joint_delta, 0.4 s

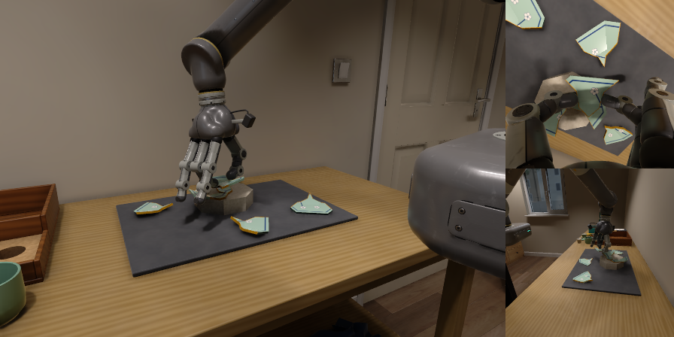R joints 25 49 41 96 -57 68 -90, 610 30 88, -11 -5 -99, -23 97 -2, 37, tips 0 -31 158, 30 106 171, 0 29 160, -30 101 173. Torso joints 749. Base. Camera 58 429 299, 72 -64 -25, -67 -75 0

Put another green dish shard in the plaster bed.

R524521479471444535261485t500504499i500503498m500494498r500495502 B500500500
